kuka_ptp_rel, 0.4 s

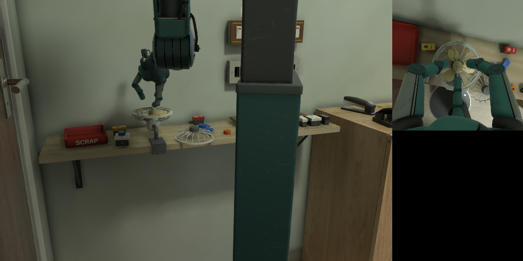R joints 79 4 95 52 -76 78, 273 -396 142, 27 -41 -87, -95 -23 -18, 42, tips 0 -29 152, 25 14 153, -25 15 153. Torso joints 806. Base. Camera -126 700 365, 21 -94 -28, -98 -21 -1

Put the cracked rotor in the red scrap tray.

PTP_REL {A1 -4.07, A2 17.77, A3 -22.48, A4 -9.06, A5 -15.77, A6 5.14}
GRIP(41.4)
